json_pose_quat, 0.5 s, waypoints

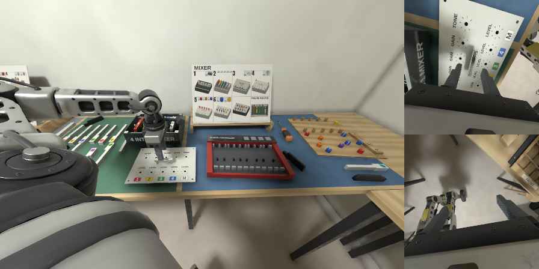R 294 -406 248, 0 0 -100, 0 -100 0, 110. L 296 420 83, 0 0 -100, -74 -67 0, 45. Base. Head 40 37. Camera 106 56 458, 61 51 -61, 64 -77 0
{"right": {"position": [0.294, -0.406, 0.248], "rotation": [0.000, 1.000, 0.000, 0.000], "gripper": 0.110}, "left": {"position": [0.296, 0.420, 0.083], "rotation": [0.001, -0.913, 0.407, 0.000], "gripper": 0.045}, "base": [0.000, 0.000, 0.000], "head": [0.699, 0.650]}

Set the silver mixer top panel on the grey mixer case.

{"left": {"position": [0.295, 0.419, 0.043], "rotation": [0.001, -0.912, 0.411, 0.000]}}
